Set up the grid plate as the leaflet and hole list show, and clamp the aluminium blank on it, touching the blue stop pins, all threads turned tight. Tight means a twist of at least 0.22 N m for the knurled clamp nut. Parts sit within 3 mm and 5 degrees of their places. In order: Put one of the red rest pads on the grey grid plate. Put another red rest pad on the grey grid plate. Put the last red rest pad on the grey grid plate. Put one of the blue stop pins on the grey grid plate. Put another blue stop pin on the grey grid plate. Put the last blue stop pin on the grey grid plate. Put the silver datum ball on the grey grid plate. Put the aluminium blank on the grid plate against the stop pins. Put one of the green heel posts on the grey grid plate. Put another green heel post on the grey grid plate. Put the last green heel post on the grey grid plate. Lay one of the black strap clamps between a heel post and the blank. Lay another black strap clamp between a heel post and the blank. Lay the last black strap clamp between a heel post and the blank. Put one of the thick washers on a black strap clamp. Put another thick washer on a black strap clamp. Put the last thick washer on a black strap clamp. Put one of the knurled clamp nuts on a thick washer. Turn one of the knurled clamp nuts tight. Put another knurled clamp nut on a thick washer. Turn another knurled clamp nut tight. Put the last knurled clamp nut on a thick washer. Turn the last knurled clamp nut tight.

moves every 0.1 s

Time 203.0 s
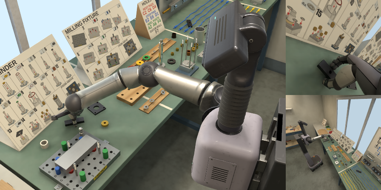C540 R427741491500600500470500595037t513514604i520565605m505564605r492534555e505669475

Rt500505500i500497500m500497500
Rt500511500i500489500m500489500
Rt500511500
Rt501508499i499497500m500497500
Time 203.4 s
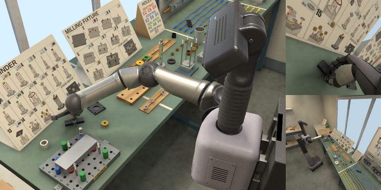C540 R427741491500600500470500595021t513522605i520556605m505556605r492534555e505669475

Rt502518494i499493498m500493497r500500498
Rt503529487i498488495m499488494
Rt503529487i498485495m499486494r500500497
Rt503529487i498483494m499484493
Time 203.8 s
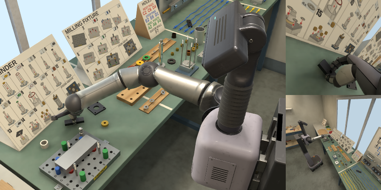C540 R427741491500600500470500595018t513526604i519557605m505556605r492534553e505669475

Rr500500498
Rt503528487r500500498
Ri498484495r500500498
hold
Ri498485495m500486494r500500498
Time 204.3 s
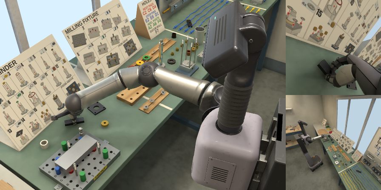C540 R427741491500600500470500595018t513525604i519556605m505556604r492534550e505669475

hold
Rt502527488r500501498
R501495497500498500500
R502491493500495500500t502526489i499486496
